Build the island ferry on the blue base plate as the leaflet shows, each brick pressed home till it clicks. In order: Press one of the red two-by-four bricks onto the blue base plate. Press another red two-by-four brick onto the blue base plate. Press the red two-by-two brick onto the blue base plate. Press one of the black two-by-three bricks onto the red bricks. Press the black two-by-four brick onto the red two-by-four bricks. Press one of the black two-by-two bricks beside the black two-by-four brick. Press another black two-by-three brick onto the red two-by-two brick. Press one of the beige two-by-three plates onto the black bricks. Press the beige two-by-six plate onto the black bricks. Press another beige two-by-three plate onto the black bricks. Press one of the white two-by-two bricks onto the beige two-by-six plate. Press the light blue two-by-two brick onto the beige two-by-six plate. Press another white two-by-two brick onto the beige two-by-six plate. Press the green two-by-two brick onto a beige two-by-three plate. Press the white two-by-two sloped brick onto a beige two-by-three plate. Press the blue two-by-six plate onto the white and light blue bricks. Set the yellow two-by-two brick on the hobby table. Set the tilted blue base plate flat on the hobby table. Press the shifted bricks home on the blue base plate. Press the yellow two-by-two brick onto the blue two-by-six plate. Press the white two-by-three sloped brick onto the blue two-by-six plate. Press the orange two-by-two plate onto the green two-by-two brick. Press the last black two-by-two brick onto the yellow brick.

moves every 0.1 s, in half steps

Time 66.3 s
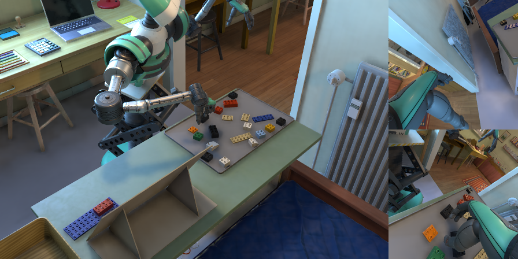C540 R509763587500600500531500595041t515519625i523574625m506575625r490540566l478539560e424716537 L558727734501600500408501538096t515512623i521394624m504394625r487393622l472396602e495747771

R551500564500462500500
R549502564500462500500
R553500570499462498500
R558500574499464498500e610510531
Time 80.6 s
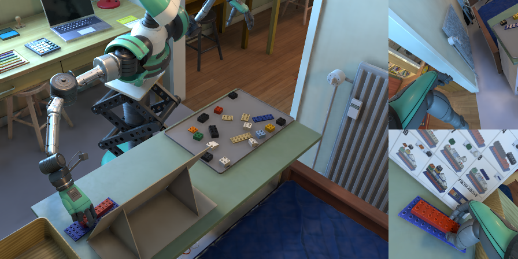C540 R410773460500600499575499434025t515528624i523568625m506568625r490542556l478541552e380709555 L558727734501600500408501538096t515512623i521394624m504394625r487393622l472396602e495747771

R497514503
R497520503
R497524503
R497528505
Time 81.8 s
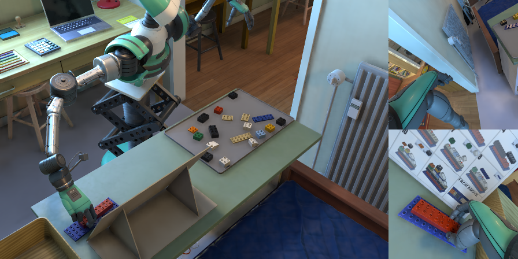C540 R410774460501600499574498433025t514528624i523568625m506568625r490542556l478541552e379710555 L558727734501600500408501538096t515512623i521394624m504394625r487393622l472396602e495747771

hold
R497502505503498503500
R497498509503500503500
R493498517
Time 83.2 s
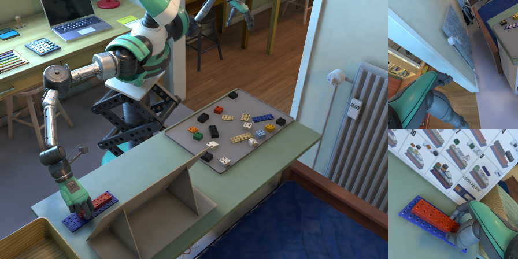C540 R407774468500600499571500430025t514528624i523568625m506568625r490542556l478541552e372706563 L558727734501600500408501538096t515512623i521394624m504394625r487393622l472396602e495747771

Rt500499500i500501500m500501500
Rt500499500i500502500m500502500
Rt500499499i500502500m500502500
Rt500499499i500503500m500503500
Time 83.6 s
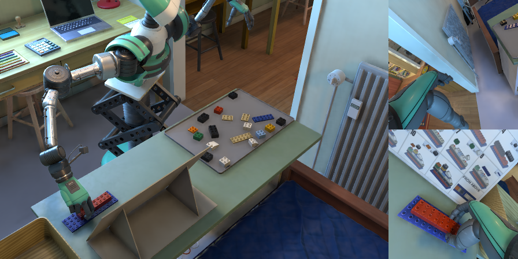C540 R407774468500600499571500430031t514525624i524570625m507571625r490542556l478541552e372706563 L558727734501600500408501538096t515512623i521394624m504394625r487393622l472396602e495747771

Rt501492500i500506500m500506500r500500503l500499502
Rt501493500r500499504l501497503
Rt501495501i500502500m500502500r500498508l501498505
Rl500500504
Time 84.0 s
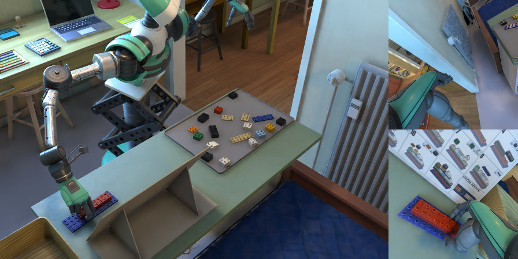C540 R407774468500600499571500430042t515518624i524575625m507576625r490540562l479539555e372706563 L558727734501600500408501538096t515512623i521394624m504394625r487393622l472396602e495747771

Rl500500503
Rt500501500r500500502
R500498500r500500502l500500502
Rl501500502
R498488501
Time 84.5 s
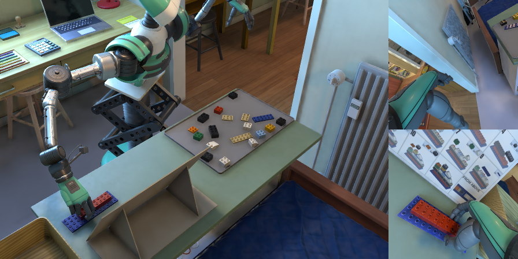C540 R407773468500600499571500430041t515519624i524575625m507575625r490540566l479539559e372706563 L558727734501600500408501538096t515512623i521394624m504394625r487393622l472396602e495747771

R499472502
R511460515
R531458539
R550466560502496499500
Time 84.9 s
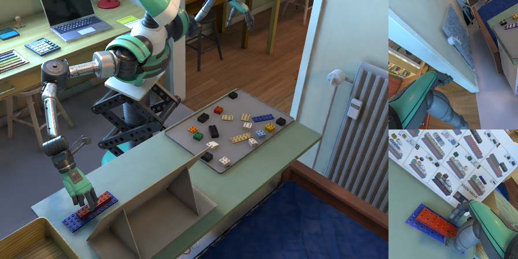C540 R411765474499600499571500430041t515519624i524575625m507575625r490540566l479539559e370702567 L558727734501600500408501538096t515512623i521394624m504394625r487393622l472396602e495747771

R563478577502490499500
R568488584500482500500
R570496585501472498500
R570500585501466498500
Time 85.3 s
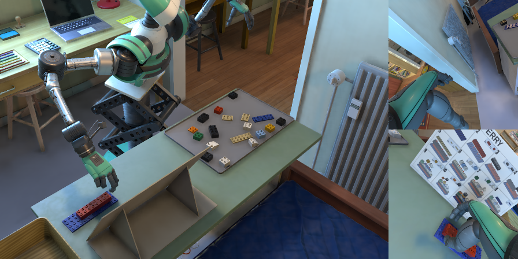C540 R426763492500600499581500442041t515519624i524575625m507575625r490540566l479539559e366696575 L558727734501600500408501538096t515512623i521394624m504394625r487393622l472396602e495747771

R570500585502464499500
R568500584502462499500 L500500500
R568500584502460499500
R569500583502460499500
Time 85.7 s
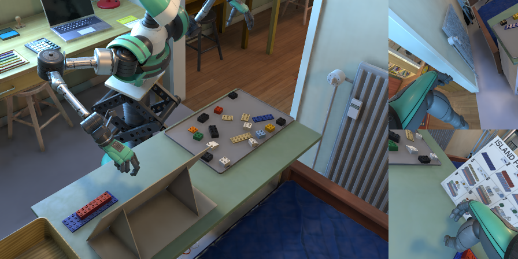C540 R440763510499600499594500467041t515519624i524575625m507575625r490540566l479539559e364697578 L558727734501600500408501538096t515512623i521394624m504394625r487393622l472396602e495747771

R569500583502462499500
R569500583501462498500
R568500584502462499500
R568500584502462499500
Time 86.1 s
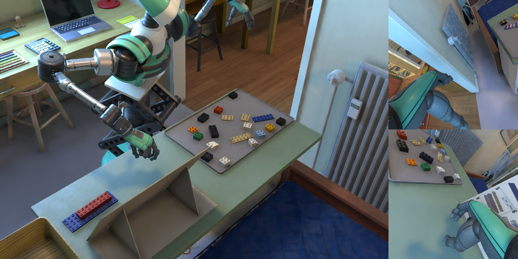C540 R455763528499600499600501495041t515519624i524575625m507575625r490540566l479539559e365698576 L558727734501600500408501538096t515512623i521394624m504394625r487393622l472396602e495747771

R568500584502460499500
R569500581502460499500
R567500582502462499500
R568500584502462499500
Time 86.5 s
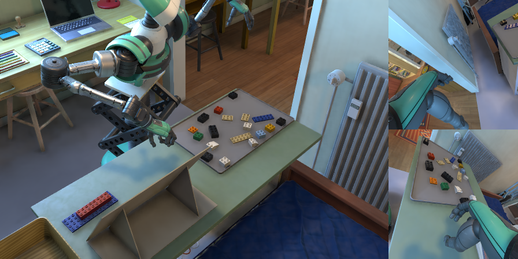C540 R470763546499600500597501524041t515519624i524575625m507575625r490540566l479539559e370699567 L558727734501600500408501538096t515512623i521394624m504394625r487393622l472396602e495747771

R568500584502462499500
R569500583501462498500
R567500582501462498500
R568500584500462500500
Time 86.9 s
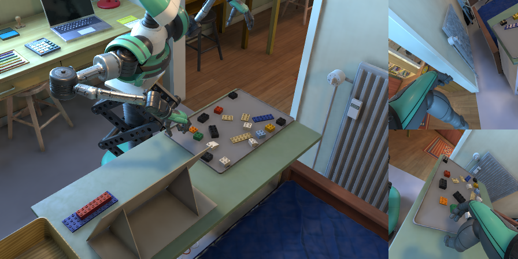C540 R485763564500600500586500551041t515519624i524575625m507575625r490540566l479539559e381702555 L558727734501600500408501538096t515512623i521394624m504394625r487393622l472396602e495747771

R568500584500462500500
R569500583502462499500
R567500582502464499500
R568500584499464498500
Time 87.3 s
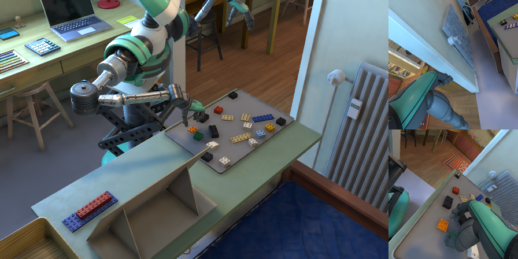C540 R500764582499600500569501573041t515519624i524575625m507575625r490540566l479539559e402709541 L558727734501600500408501538096t515512623i521394624m504394625r487393622l472396602e495747771

R570498585499464498500
R570500585502470499500
R570500585502478499500e624530494
R568498584499486498500
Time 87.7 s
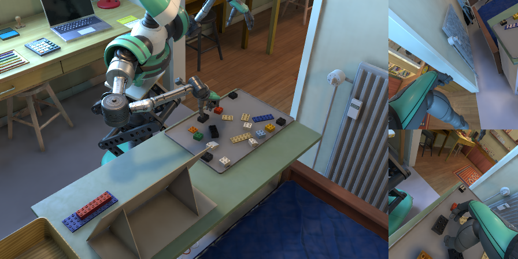C540 R515764600499600500552501585041t515519624i524575625m507575625r490540566l479539559e429718537 L558727734501600500408501538096t515512623i521394624m504394625r487393622l472396602e495747771

R562498579499492498500
R552500568
R544500554
R533500540
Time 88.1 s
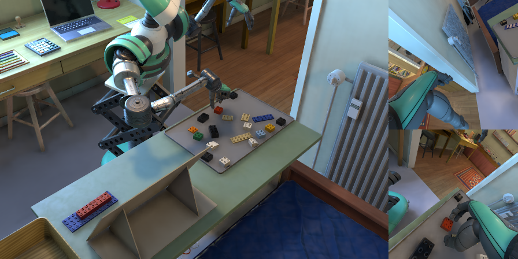C540 R526764614499600500550501586041t515519624i524575625m507575625r490540566l479539559e449722540 L558727734501600500408501538096t515512623i521394624m504394625r487393622l472396602e495747771

R521500529
R512500517
hold
hold
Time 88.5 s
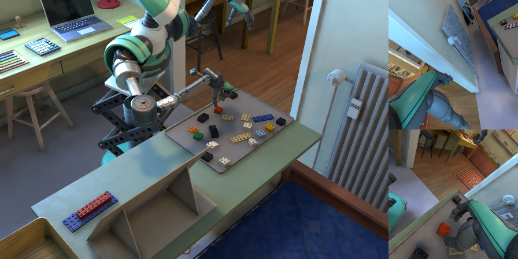C540 R528764617499600500551500586041t515519624i524575625m507575625r490540566l479539559e454723542 L558727734501600500408501538096t515512623i521394624m504394625r487393622l472396602e495747771

hold
hold
R501512502
R501526502
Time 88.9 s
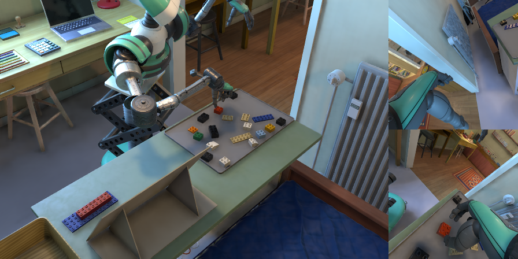C540 R528766617500600500551500586041t515519624i524575625m507575625r490540566l479539559e454723542 L558727734501600500408501538096t515512623i521394624m504394625r487393622l472396602e495747771

R501534502
R501536502499502498500e498506501
R500528500
R500518500t500502500i500498500m500498500
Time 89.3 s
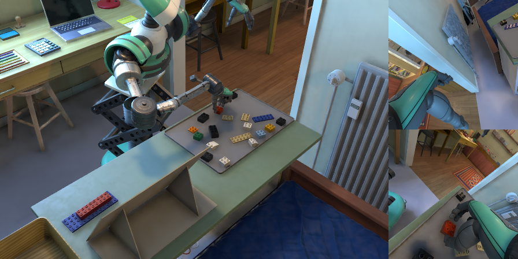C540 R529772617500600500551500586041t515519624i524574625m507575625r490540566l479539559e454725542 L558727734501600500408501538096t515512623i521394624m504394625r487393622l472396602e495747771

R498510501t500505500i500495500m500496500
R498504501m500496500
Rt500504500i500495500m500496500
R500500500t500504500i500496500m500496500
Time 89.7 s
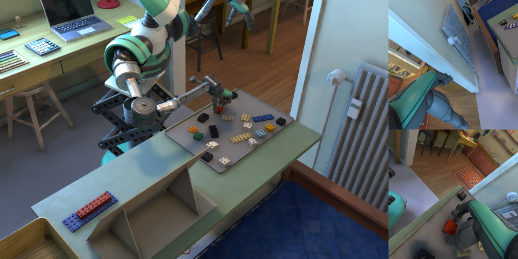C540 R528773617500600500551500586031t515523624i524569625m507570625r490540566l479539559e453726542 L558727734501600500408501538096t515512623i521394624m504394625r487393622l472396602e495747771

Ri500496500m500496500
Rt500499500i500501500m500496500
Rt500505499i500497499m500498499
Rt501519495i499491497m499493497r500501498l500500498
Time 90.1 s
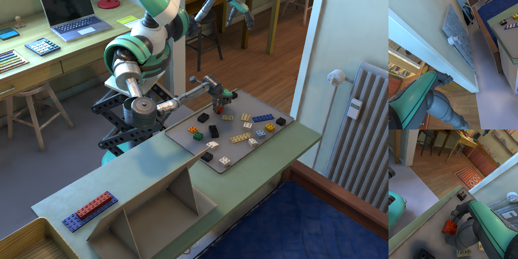C540 R528773617500600500551500586029t515524624i524568625m507568625r490540566l479539559e453726542 L558727734501600500408501538096t515512623i521394624m504394625r487393622l472396602e495747771

R500496500t503531490i498485496m499488495r500500497
R500482500t504533487i498484495m499486494l501500497
R497464497i498483495m499485494r500500497
R483450480r500500497l501501497
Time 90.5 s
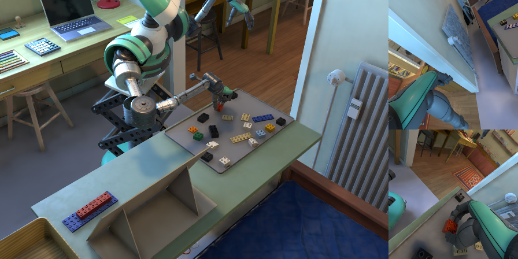C540 R528768617500600500551500586025t515527624i524567625m506568625r490540563l479539556e453724542 L558727734501600500408501538096t515512623i521394624m504394625r487393622l472396602e495747771

R466446458t503531488r500500497
R448458434r500500497l500500498
R436476421r500500497l500500498
R430488415
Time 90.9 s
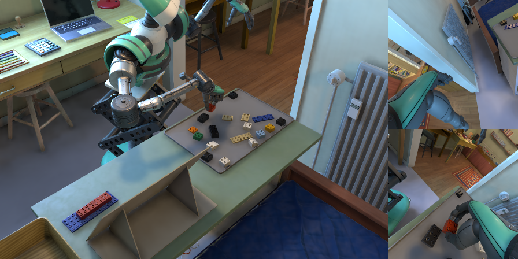C540 R516761602501600500551500586025t515527624i524567625m505568625r491540559l479540553e438720538 L558727734501600500408501538096t515512623i521394624m504394625r487393622l472396602e495747771

R429496413
R429500411r499501498l500501499
R429500411
R429500411
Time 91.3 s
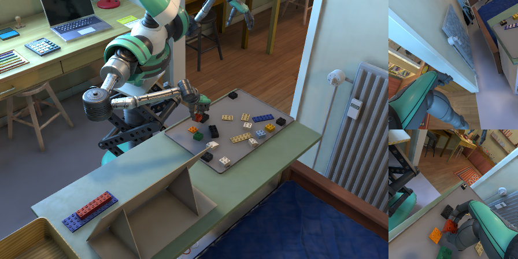C540 R501760584501600500551500586025t515527624i524567625m505568625r490541557l479541552e413713538 L558727734501600500408501538096t515512623i521394624m504394625r487393622l472396602e495747771

R427500413i497482494r500501499l500501499
R427500413e420472531
R429500411
R431500410501500502500r500501499
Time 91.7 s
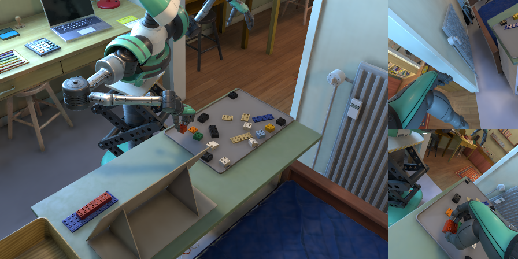C540 R485760565501600500551500586025t515527624i523567625m505567624r490541557l478542551e395707545 L558727734501600500408501538096t515512623i521394624m504394625r487393622l472396602e495747771

R429502411
R429502413501510502500
R430500415499520502500
R437500423499528502500
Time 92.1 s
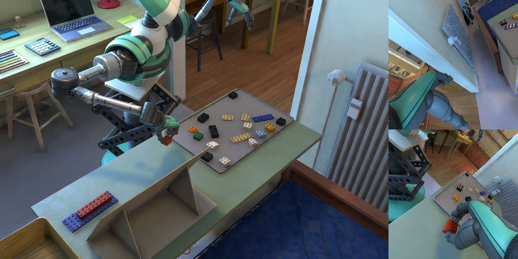C540 R470760546500600500560500580025t515527624i523567625m505567624r490542556l478542551e383702553 L558727734501600500408501538096t515512623i521394624m504394625r487393622l472396602e495747771

R447500435501534502500
R453500441500538500500
R453500443498540501500e467494535
R455498443498540501500
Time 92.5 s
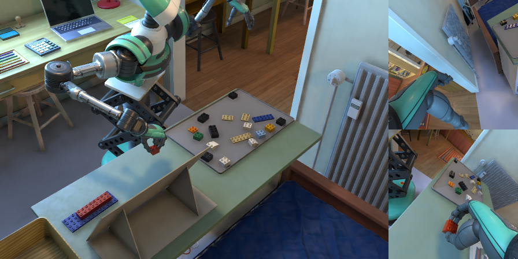C540 R460760534500600500580500560025t515527624i523567625m505567624r490542556l478542551e375699561 L558727734501600500408501538096t515512623i521394624m504394625r487393622l472396602e495747771

R456500444501538502500
R454500445501538502500
R454500445498538501500
R455498443498538501500
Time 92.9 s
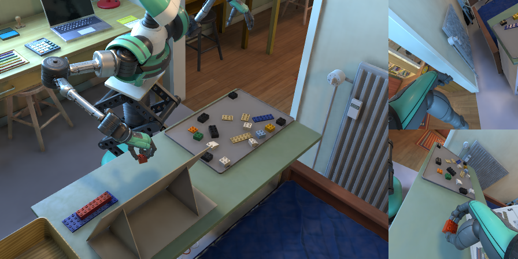C540 R450760521500600500594500535025t515527624i523567625m505567624r490542556l478542551e371698566 L558727734501600500408501538096t515512623i521394624m504394625r487393622l472396602e495747771

R455498443498538501500
R454500445500538500500
R454500445500538500500
R453500443498538501500
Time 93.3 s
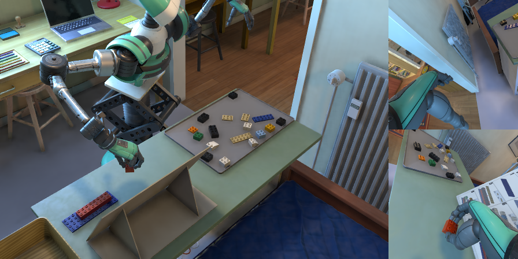C540 R440760509500600501600500507025t515527624i523567625m505567624r490542556l478542551e369697570 L558727734501600500408501538096t515512623i521394624m504394625r487393622l472396602e495747771

R455500443498538501500
R456500444500538500500t502531488r500501500
R454498445500540500500
R454498445499540502500
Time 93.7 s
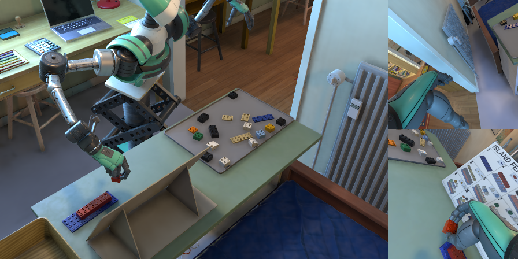C540 R430760497501600501597500478025t514527624i523567625m505568625r490543556l478542551e368696571 L558727734501600500408501538096t515512623i521394624m504394625r487393622l472396602e495747771

R453500443499538502500
R455500443498538501500
R456500444498538501500
R454500445498538501500
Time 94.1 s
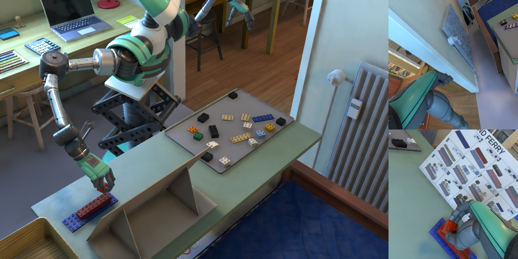C540 R420760485500600501587500451025t514527624i523567625m505568625r490543556l478542551e369694570 L558727734501600500408501538096t515512623i521394624m504394625r487393622l472396602e495747771

R451500442500538500500
R446500433500536500500
R439504424498530501500
R439508423498518501500e529520458
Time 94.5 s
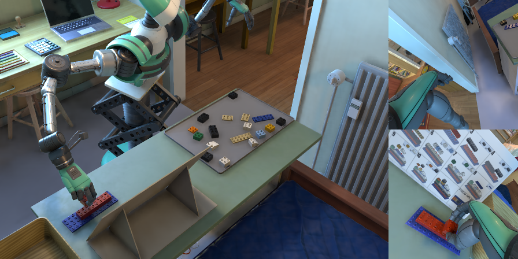C540 R408761470501600501573500431025t514527624i523567625m505568625r490543556l478542551e372696565 L558727734501600500408501538096t515512623i521394624m504394625r487393622l472396602e495747771

R443514430498508501500
R457526448
R473534466
R488532483
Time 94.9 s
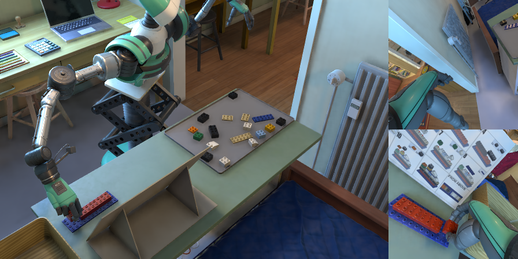C540 R400767460501600501571500430025t514527624i523567625m505568625r490543556l478542551e379703557 L558727734501600500408501538096t515512623i521394624m504394625r487393622l472396602e495747771

R496524495
R500514500
hold
hold
hold
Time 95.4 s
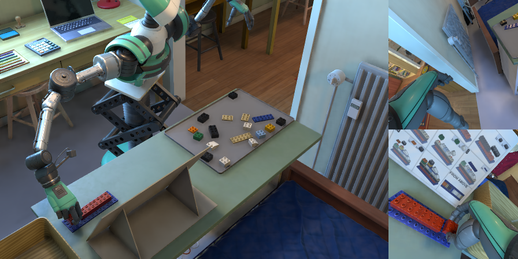C540 R400770460501600500571499430025t514527624i523567625m505568625r490543556l478542551e379704556 L558727734501600500408501538096t515512623i521394624m504394625r487393622l472396602e495747771

R502506508
R504512513499498498500
R503512510
R501508504
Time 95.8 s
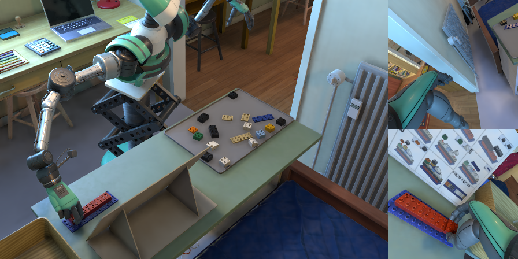C540 R400772461502600500572499431025t514527624i523567625m505568625r490543556l478542551e378705557 L558727734501600500408501538096t515512623i521394624m504394625r487393622l472396602e495747771

R502506501
R500504500
R500502500
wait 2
R500506500t504533487i499480494m500483494
